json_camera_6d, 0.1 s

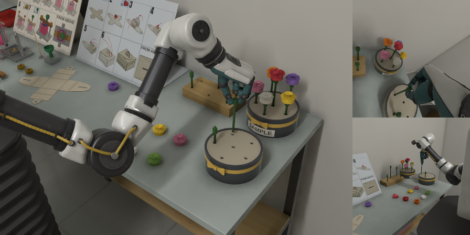R 147 -45 949, 5 79 61, 100 -8 1, 1, tips 15 35 124, 16 58 126, 6 44 65, -10 42 58, -21 41 53. Base. Camera 725, -5 -79 -61
{"arm": {"position": [0.147, -0.045, 0.949], "rotation": [-0.052, -0.607, 0.793, 0.997, -0.075, 0.008], "gripper": 0.001, "thumb": [0.015, 0.035, 0.124], "index": [0.016, 0.058, 0.126], "middle": [0.006, 0.044, 0.065], "ring": [-0.010, 0.042, 0.058], "little": [-0.021, 0.041, 0.053]}, "base": [0.000, 0.000, 0.000]}

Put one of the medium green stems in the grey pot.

{"arm": {"position": [0.146, -0.041, 0.952], "rotation": [-0.052, -0.607, 0.793, 0.997, -0.075, 0.008], "gripper": 0.000, "thumb": [0.016, 0.042, 0.122], "index": [0.017, 0.051, 0.123], "middle": [0.006, 0.044, 0.064], "ring": [-0.010, 0.041, 0.058], "little": [-0.021, 0.041, 0.053]}, "base": [0.000, 0.000, 0.000]}
